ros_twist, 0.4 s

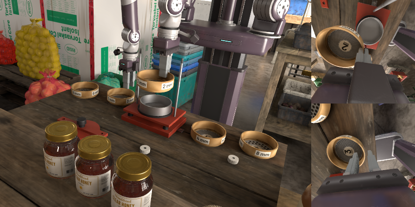R 287 -296 822, 0 0 -100, -100 1 0, 28. L 430 -48 973, -1 1 -100, -100 -1 1, 4. Base. Camera 1164 325 1241, -80 -43 -42, -51 86 9

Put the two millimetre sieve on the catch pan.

right_twist: {linear: {x: 0.000, y: 0.000, z: 0.000}, angular: {x: 0.00, y: 0.00, z: 0.00}}
right_gripper: {position: 0.028}
left_twist: {linear: {x: -0.170, y: -0.066, z: -0.138}, angular: {x: 0.00, y: 0.00, z: 0.00}}
left_gripper: {position: 0.000}
cmd_vel: {linear: {x: 0.000, y: 0.000}, angular: {z: 0.000}}
